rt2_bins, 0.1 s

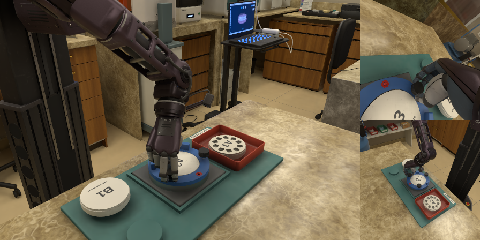R 500 -243 63, 0 1 -100, 24 -97 -1, 13, tips 3 26 103, 21 50 105, 3 52 104, -9 35 48, -18 35 43. Base. Camera 700 -678 427, -34 82 -45, 92 39 0

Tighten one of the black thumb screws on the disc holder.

0 128 128 128 128 128 121 254 128 129 127 128 128 128 128 128 128 128 128 128 128 128 128 128 128 128
